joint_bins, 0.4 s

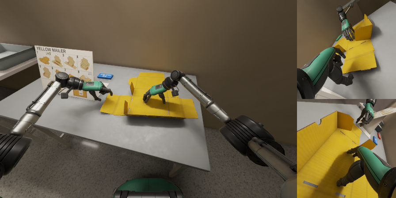R joints 58 19 -46 67 75 -74 -58, 572 -41 794, 2 2 -100, 9 100 2, 96, tips 14 -13 122, 21 106 124, 5 115 124, -13 107 122, -28 104 102. L joints 50 40 -26 61 100 -80 -80, 580 268 827, 9 -30 -95, -24 92 -32, 43, tips 15 -7 118, 15 -86 119, 6 -44 74, -10 -40 66, -21 -39 59. Torso joints 220. Base. Head 0 38. Camera 148 0 1270, 69 0 -73, 0 -100 0

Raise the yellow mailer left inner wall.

128 128 128 128 128 128 128 248 130 127 128 128 128 128 126 114 130 128 128 128 128 128 128 128 128 128 128 128 128 128 114 128 128 128 128 128 128 128 128 128 128 128 128 128 128 128 128 128 128 128 128 128
